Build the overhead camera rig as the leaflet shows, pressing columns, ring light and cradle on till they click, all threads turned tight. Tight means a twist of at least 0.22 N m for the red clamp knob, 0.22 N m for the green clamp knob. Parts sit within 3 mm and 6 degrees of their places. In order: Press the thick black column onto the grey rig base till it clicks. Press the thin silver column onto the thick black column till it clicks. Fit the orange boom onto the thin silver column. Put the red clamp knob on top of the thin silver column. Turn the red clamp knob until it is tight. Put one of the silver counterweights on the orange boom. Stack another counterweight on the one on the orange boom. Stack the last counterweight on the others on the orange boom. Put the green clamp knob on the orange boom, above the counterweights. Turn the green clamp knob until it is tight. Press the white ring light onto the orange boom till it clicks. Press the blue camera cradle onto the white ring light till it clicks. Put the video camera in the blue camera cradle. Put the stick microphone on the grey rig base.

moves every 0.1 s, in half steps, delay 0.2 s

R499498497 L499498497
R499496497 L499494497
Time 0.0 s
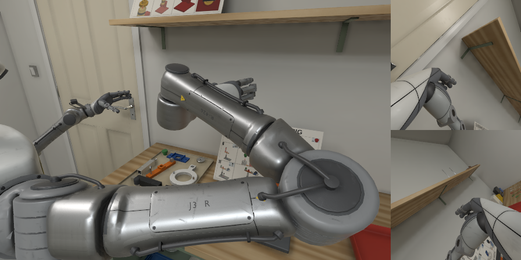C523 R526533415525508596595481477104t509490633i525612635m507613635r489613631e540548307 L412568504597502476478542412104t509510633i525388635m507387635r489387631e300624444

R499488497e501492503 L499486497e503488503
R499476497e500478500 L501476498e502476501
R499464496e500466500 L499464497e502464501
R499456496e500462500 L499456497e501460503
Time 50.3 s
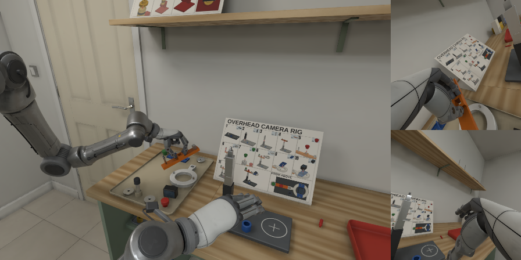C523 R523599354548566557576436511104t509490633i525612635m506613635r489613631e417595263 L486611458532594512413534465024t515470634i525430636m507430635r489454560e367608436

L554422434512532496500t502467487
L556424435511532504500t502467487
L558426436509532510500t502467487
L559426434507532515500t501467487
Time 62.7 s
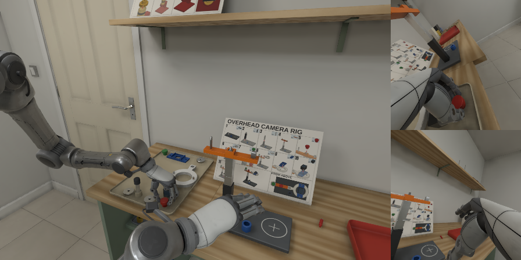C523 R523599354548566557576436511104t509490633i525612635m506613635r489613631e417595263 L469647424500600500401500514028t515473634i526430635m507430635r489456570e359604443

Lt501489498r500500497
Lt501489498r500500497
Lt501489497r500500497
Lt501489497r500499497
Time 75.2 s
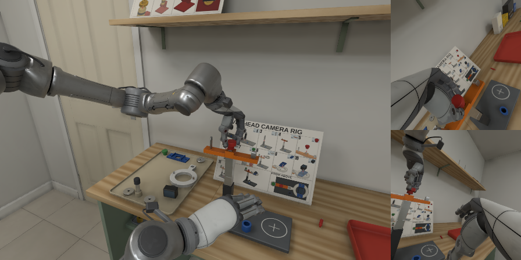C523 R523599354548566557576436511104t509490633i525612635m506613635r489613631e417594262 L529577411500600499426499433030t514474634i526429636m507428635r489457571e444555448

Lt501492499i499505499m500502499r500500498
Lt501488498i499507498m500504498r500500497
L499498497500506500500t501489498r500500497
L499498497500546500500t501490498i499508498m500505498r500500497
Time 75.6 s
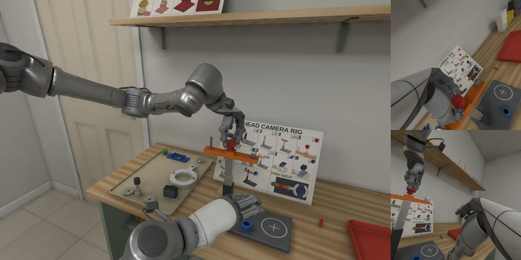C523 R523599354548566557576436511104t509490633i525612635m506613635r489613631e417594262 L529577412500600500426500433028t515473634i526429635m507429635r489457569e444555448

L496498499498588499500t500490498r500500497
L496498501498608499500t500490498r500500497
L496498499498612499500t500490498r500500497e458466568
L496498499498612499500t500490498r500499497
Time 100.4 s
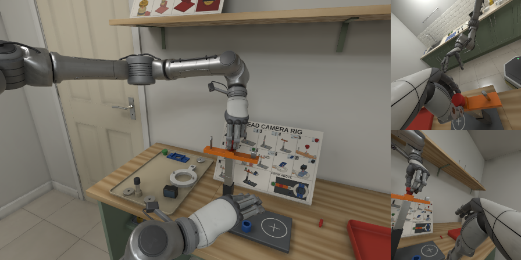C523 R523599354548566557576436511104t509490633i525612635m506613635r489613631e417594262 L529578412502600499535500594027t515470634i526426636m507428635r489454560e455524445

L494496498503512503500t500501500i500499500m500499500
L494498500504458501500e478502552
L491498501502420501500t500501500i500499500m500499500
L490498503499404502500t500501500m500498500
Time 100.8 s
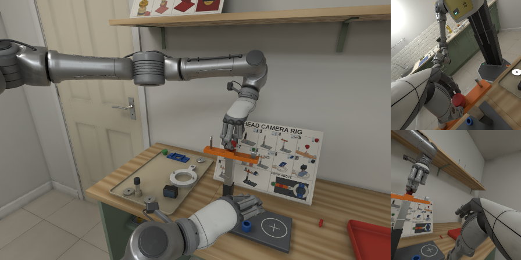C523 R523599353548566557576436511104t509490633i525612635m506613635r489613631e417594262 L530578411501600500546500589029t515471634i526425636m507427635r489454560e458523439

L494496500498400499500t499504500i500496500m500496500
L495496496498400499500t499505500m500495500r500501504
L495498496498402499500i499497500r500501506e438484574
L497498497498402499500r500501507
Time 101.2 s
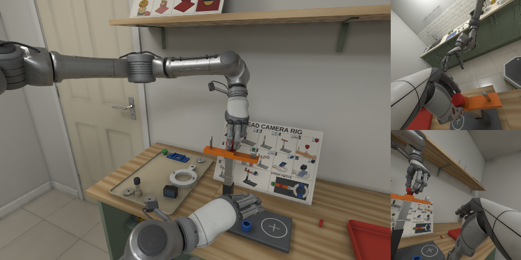C523 R523599354548566557576436511104t509490633i525612635m506613635r489613631e417594262 L529578412499600501476499597036t514475634i526422636m507423635r489454561e443524462

L497498497499404497500r500501506
L495498496499406497500t500501500r500501505
L495498496499406497500r500501503
L498498495499404497500
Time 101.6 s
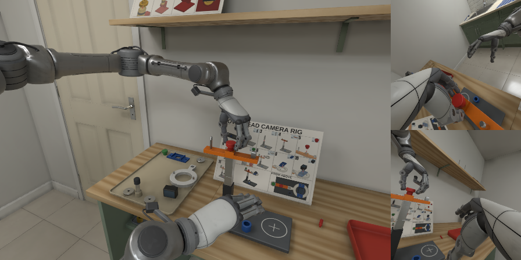C523 R523599354548566557576436511104t509490633i525612635m506613635r489613631e417594262 L529578412499600501419499558040t514477634i526421636m507421635r489456569e434519472

L498498495501402498500t500499500i500503500m500502500
L499498496501402498500t501496500i500506500m500505500r500500501
L499498497501400498500i500506500
L499498497503400499500t501496500i500506500m500505500
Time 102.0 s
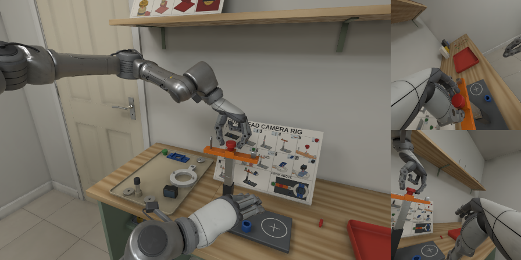C523 R523599354548566557576436511104t509490633i525612635m506613635r489613631e417594262 L529578411499600499400499491037t514476634i526424636m507423635r489456571e436525470

L499498497502406501500t501497501i500506500m500505500
L499498497502440501500t500501500i500506500m500505500e538510452
Lt500499500i500502500m500501500
Lt501494499i499503499m500502499r500500499
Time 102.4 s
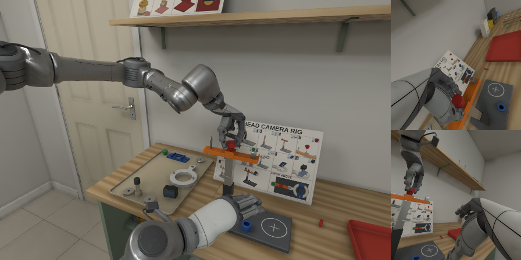C523 R523599354548566557576436511104t509490633i525612635m506613635r489613631e417594262 L529578411500600498422499437029t515474635i526429636m507428636r489456572e445530459

Lt501488497i499503498m499503498r500500497
Lt501487497i499506498m499505498
Lt501489497r500500497
L498496499502522501500t501488497i499508498m500506498r500500497
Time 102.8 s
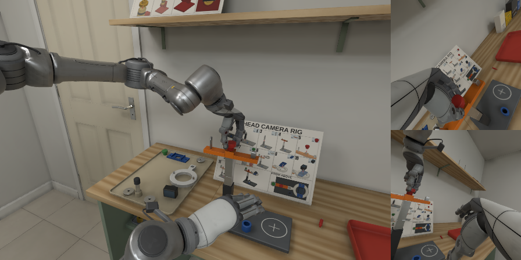C523 R523599354548566557576436511104t509490633i525612635m506613635r489613631e417594262 L529578411500600499425499434028t515472634i526430636m507428635r489456570e445529459

L498496499500562500500t501488497r500500497
L496496499500590500500t501488497r500500497
L496496501499600497500t501488498r500500497e451476555
L496496499499602497500t501488497r500499497
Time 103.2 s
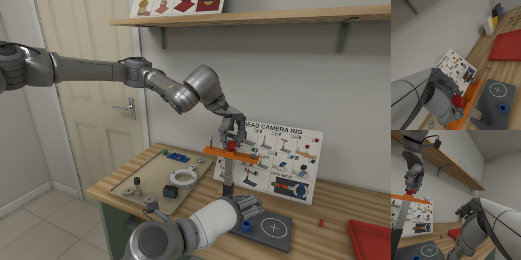C523 R523599354548566557576436511104t509490633i525612635m506613635r489613631e417594262 L529578411499600500406499467027t515472634i526430636m506429635r489456566e440527466

L496496499498602499500t501488497r500499497
L498496499498600499500t500488497r500499497
L497496501498596499500t500489497r500499498
L498496499498594499500t500489498
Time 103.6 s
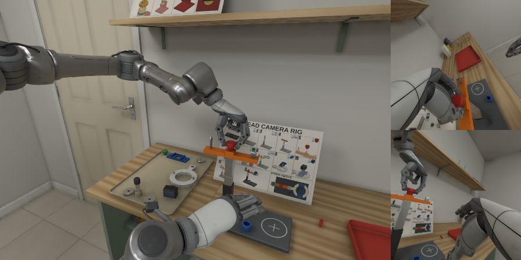C523 R523599354548566557576436511104t509490633i525612635m506613635r489613631e417594262 L529578411499600501408499540027t515472634i526429636m506429635r489455562e433521473

L499496497498594499500t500489498i498510498r500498499
L496496494498586499500t500490498m500503499
L492496493498554499500t500490498m501501500
Lt500492498i499511497m501500500
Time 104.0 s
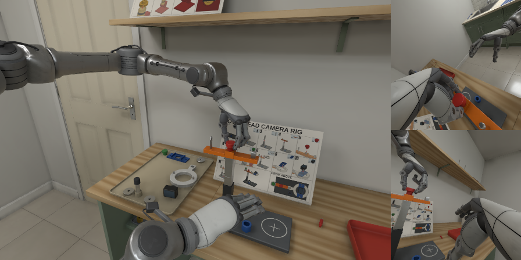C523 R524599354548566557576436511104t509490633i525612635m506613635r489613631e417594262 L530578412500600500452500588025t515471634i525427636m506432634r489453560e438520468

Lt500490498
Lt500489498m500501500
L494498498500502500500t500485497i499512497m500504499
L494498498500510500500t501476493i498516495m500509497r500501501
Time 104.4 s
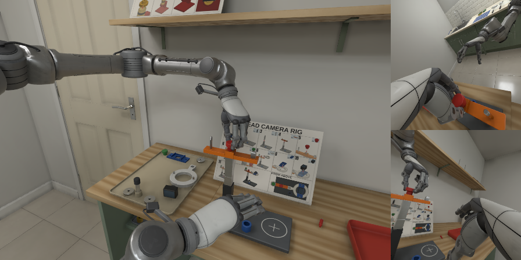C523 R523599354548566557576436511104t509490633i525612635m506613635r489613631e417594262 L529578412501600499460501592026t515472634i525429636m507430635r489453560e439521467

L494498498502520501500t502472491i498518494m500510496
L495498496502538501500t502471490i498520494m499512496
L494498498502554501500t502471490i498520493r499500499
L494498498500564500500t501472490m500511496
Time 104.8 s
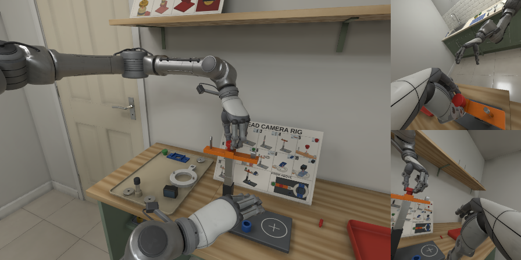C523 R523599354548566557576436511104t509490633i525612635m506613635r489613631e417594262 L529578412501600499475501597025t515471634i525429636m506431635r489454561e442522463

L495498496502568501500t501472490
L496498499502570501500t501472490
L496498499502570501500t501472490
L494498500502564501500t501472490i497521493
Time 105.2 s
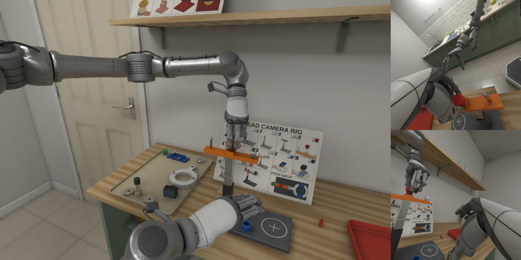C523 R523599354548566557576436511104t509490633i525612635m506613635r489613631e417594262 L529578411501600499516501599024t515470634i526429636m506432635r488454560e453524449

L489498501504554499500t501473491i498522493m500507497
L487496502504532499500t500473491i498523493m500505498
Lt500473491m500503499
Lt500473490m500501499
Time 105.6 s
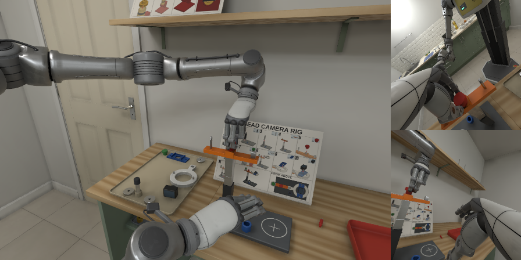C523 R524600353548566557576436510104t509490633i525612635m506613635r489613631e417594262 L530578410500600498556501583020t515469634i525428636m506438633r488454560e460522433

L487498508t500473490
Lt500473490
Lt500480494i499516495m500501500
Lt500494499i500505499
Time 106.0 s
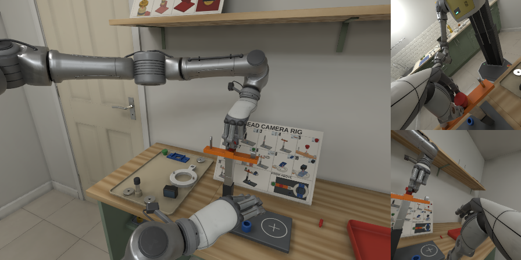C523 R523599353548566557576436510104t509490633i525612635m506613635r489613631e417594262 L530578410500600499556501583020t515469634i525428636m506438633r488454560e461522432

L487498508502498501500t500501500i500499500m500499500
hold
Lt500500499i500499500
L489496507503498499500m500498500
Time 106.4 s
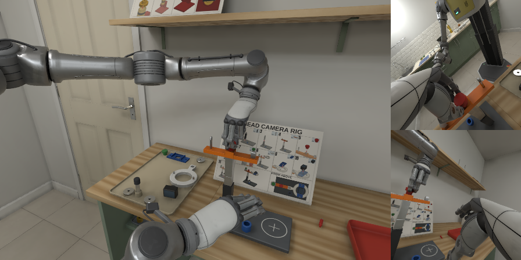C523 R523599354548566557576436511104t509490633i525612635m506613635r489613631e417594262 L530578410500600498556501583024t515472634i525427637m506437633r488454560e461522433

Lt500502500i500497500m501497500
Lt499506500i500494499m501489500r500501504
Lt498510500i500492499m501484501r501503506
Lt499508500m501483501r501503507
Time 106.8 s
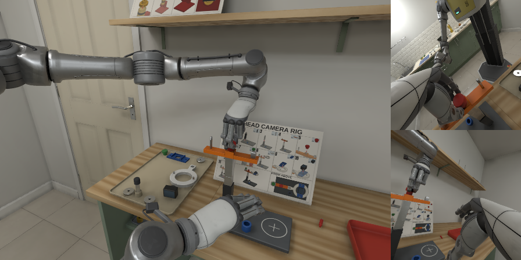C523 R523599354548566557576436511104t509490633i525612635m506613635r489613631e417594262 L529578411500600499555501583031t515474634i525424636m506430634r488454561e460522434

Lt499503500m501491501r500501506
L495498496m500499500r500500505
Lt500498500i500501499m500499500r500500504
L494498498500476500500t500497500i500502499m500503500e489498526
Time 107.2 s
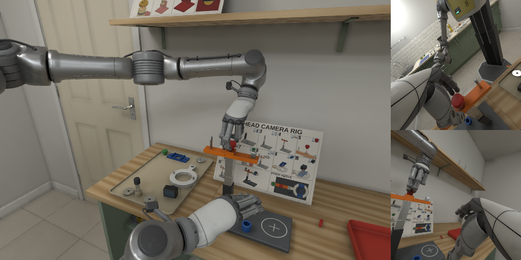C523 R523599354548566557576436511104t509490633i525612635m506613635r489613631e417594262 L529578412500600499555501583049t513481634i525418636m507416635r489457569e460522434

L496498499500438500500t500497500i500502500m500501500r500500501
L493496502500414500500t501488498i500506499m500506499r500499498
L492496504498406499500t500499500i500501500m500501500r500499500
L494496500498428499500t500496500i500502500m500502500e449496573
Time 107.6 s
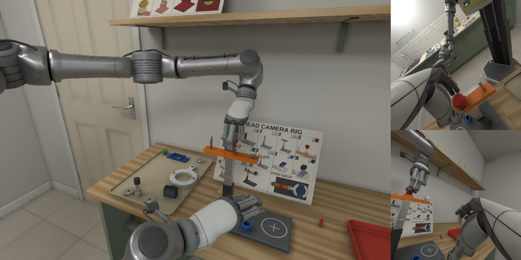C523 R523599354548566557576436511104t509490633i525612635m506613635r489613631e417594262 L530578411500600500529500596044t514478634i525420635m507418635r489457571e453523449

L495496496496466499500t499506501i500497501m500500501r500500501
hold
hold
hold
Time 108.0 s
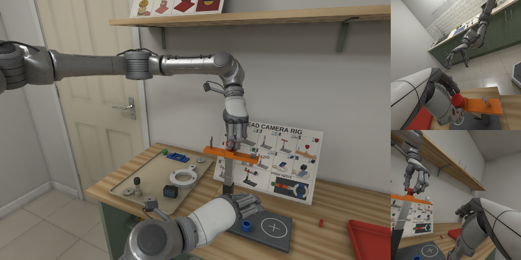C523 R523599354548566557576436511104t509490633i525612635m506613635r489613631e417594262 L529578412500600499489501599040t514476634i525421635m507420635r489456571e445522460

hold
hold
L494496500
L496496499502500501500
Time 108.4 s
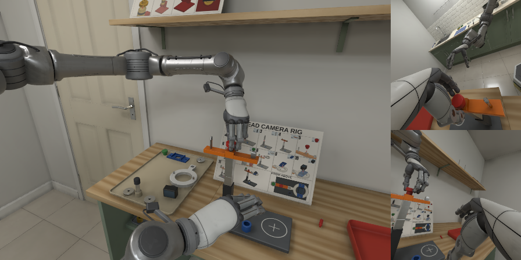C523 R523599354548566557576436511104t509490633i525612635m506613635r489613631e417594262 L529578412500600499489501599043t514479634i525420636m507420635r489456571e445522460

L496498499
hold
hold
Lt500498500i500502500m500502500
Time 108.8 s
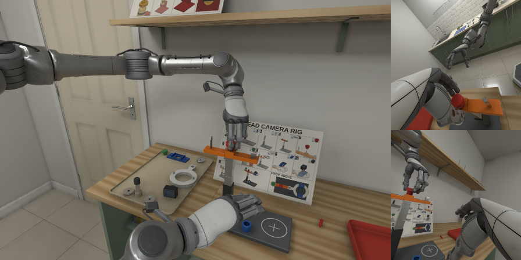C523 R523599354548566557576436511104t509490633i525612635m506613635r489613631e417594262 L529578412500600500489500599043t514479634i525420636m507420635r489456571e445522460

Lt501495500i500505500m500505500
Lm500505500
Lt501496500i500505500m500505500
Lt501497500i500505500m500505500
Lt500497500i500505500m500505500
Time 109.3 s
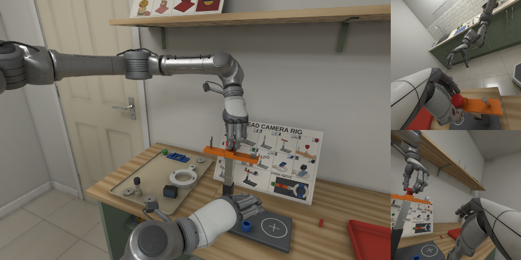C523 R523599354548566557576436511104t509490633i525612635m506613635r489613631e417594262 L529578412500600500489500599033t515474634i525425636m507425635r489456571e445522460

Lt500497501i500501500m500500499
Lt500501500i500502499m500501499
Lt501489497i499507498m499507497r500500499
Lt502478493i498514496m499514496r500500497
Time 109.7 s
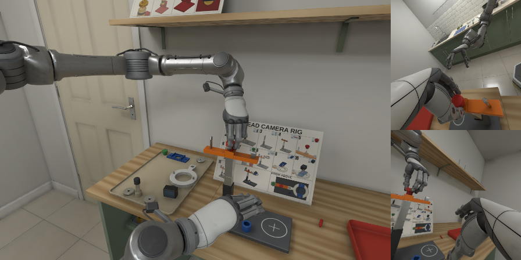C523 R523599354548566557576436511104t509490633i525612635m506613635r489613631e417594262 L529578412500600500489500599030t515472634i526427636m507426635r489456571e445522460

Lt503472490i498516495m499516494
Lt503471489i498517495m500516494r500500497
Lt503471489r500500497
Lt502471490r500500497
Lt502472490r500500497
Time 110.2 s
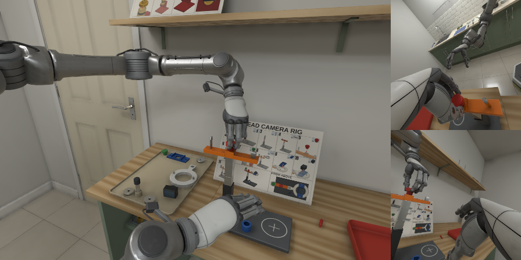C523 R523599354548566557576436511104t509490633i525612635m506613635r489613631e417594262 L529578412500600499489500599025t515469633i526429635m507428635r489456567e445522460

Lt502472490r500499497
L496496499501504498500t502471490r500499497
L496496499501510498500t502471490r500499497
L496496499500520500500t502471490
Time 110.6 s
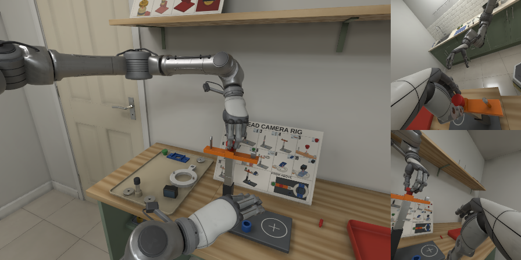C523 R523599354548566557576436511104t509490633i525612635m506613635r489613631e417594262 L529578412500600500489500599025t515470634i526429635m507428635r489455564e445522460

L496496499500530500500t502472489r500499498
L497496497500536500500t502472489
L497496497500538500500t502472489r500499499
L494496498502540501500t502472490i498518494
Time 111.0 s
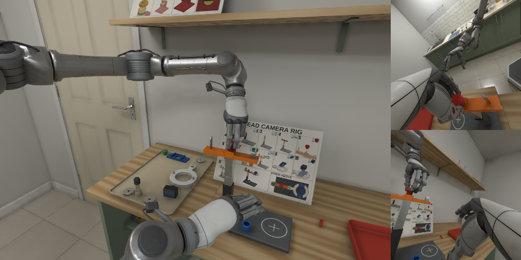C523 R523599354548566557576436511104t509490633i525612635m506613635r489613631e417594262 L529578412500600499509501600025t515469633i526428636m507429635r489454560e449523455

L494496498502540501500t502473490
L494496498502538501500t502473490
L492496499502532501500t502473490
L490496499503520499500t501473490i497519494m500512495
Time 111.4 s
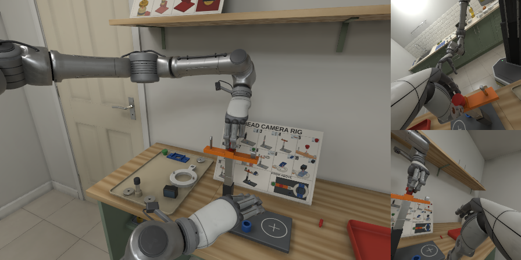C523 R523599354548566557576436511104t509490633i525612635m506613635r489613631e417594262 L529578412500600499535501594024t515469633i526427636m506431635r489454560e455523444

Lt501473490
L489496502500504500500t501472490
Lt501472490
Lt501473490
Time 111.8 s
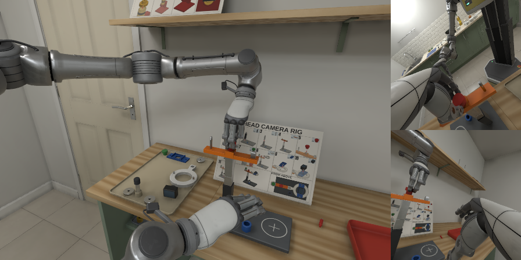C523 R523599354548566557576436511104t509490633i525612635m506613635r489613631e417594262 L529578411500600499542500591024t515469633i525427636m506431635r489454560e457522442

Lt500479493i499515495m501508496
L489496501502500501500t500493498i500505499m500503499
L489496501502498501500t500501500i500499500m500499500
hold
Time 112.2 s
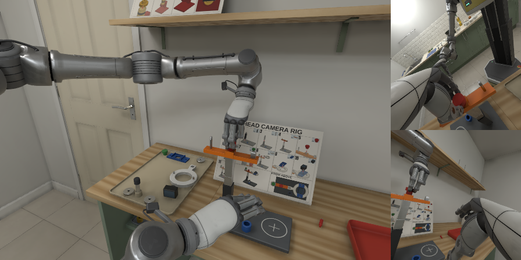C523 R523599354548566557576436511104t509490633i525612635m506613635r489613631e417594262 L529578411500600500542501591025t515470633i525426636m505431635r489454560e457522442

Li500499500
Lt500500499i500499500m500500499
Lt500502500i500497500m500499499
L496498499t499506500i500494500m501494500r500501503
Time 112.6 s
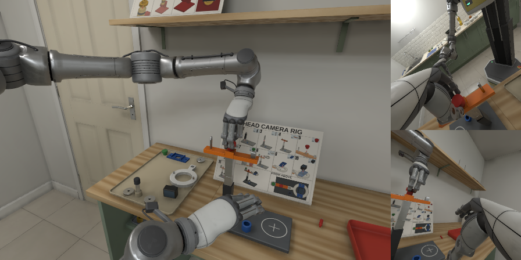C523 R523599354548566557576436511104t509490633i525612635m506613635r489613631e417594262 L529577412500600500542500591029t515472634i525425636m505428635r489454560e457522442

Lt498509501i500492500m501489500r500501506
Lt499507501i501495500m502489500r500501507
Lm501495500r500501506
Li501501500m501500500r500501505
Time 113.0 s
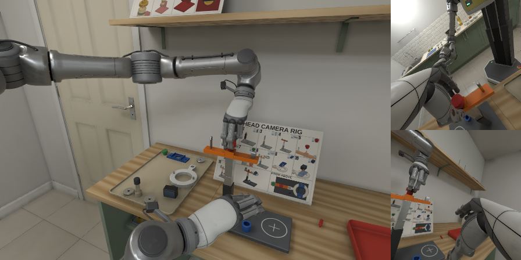C523 R523599354548566557576436511104t509490633i525612635m506613635r489613631e417594262 L529578412500600500542500591047t514480634i525418636m507416635r489455566e457522442

Lr500502504
L496498494
L496498492
hold
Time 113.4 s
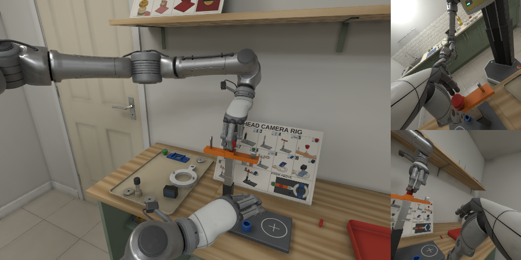C523 R523599354548566557576436511104t509490633i525612635m506613635r489613631e417594262 L529578412500600500542500591047t513481634i526419636m507418635r489457571e457522442

hold
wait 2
Le503522484
Le505534480
Le504540476
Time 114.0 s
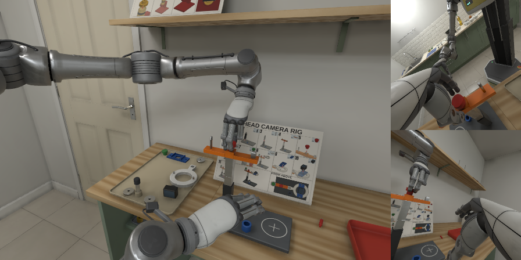C523 R523599354548566557576436511104t509490633i525612635m506613635r489613631e417594262 L529577411500600500542500591047t513481634i526419636m507418635r489457571e457524441

Le505538472
Le506534470
Le505530468
hold
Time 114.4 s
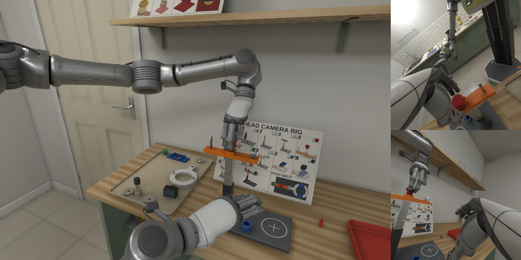C523 R523599354548566557576436511104t509490633i525612635m506613635r489613631e417594262 L529578411500600500542501591047t513481634i526419636m507418635r489457571e457533438

hold
hold
L496472499
L494450504501496498500i500499500e501462515
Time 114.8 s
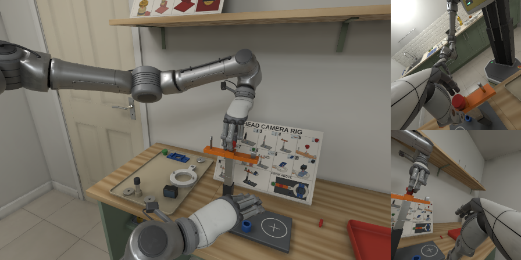C523 R523599354548566557576436511104t509490633i525612635m506613635r489613631e417594262 L529578411500600500542500591047t513481634i526419636m507418635r489457571e457535437

L486454535504480489500e469472576
L474478576505462480500t500501500m500499501e433500621
L463510606503448472500i500499500
L461536620502442463500m500499500
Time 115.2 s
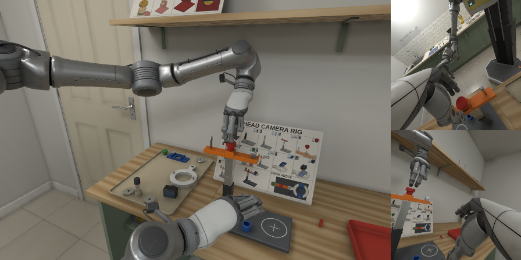C523 R523599353548566557576436511104t509490633i525612635m506613635r489613631e417594262 L528570416505600503532496595047t513481634i526418636m507418635r489457571e449532452

L461550620501440460500t500502500i500498500m500499500
L462556616499442461500t500501500i500499500
L465560613493444466500t500503500i500498500m500498500
L467562613486444472500t500501500i500499500m499500500
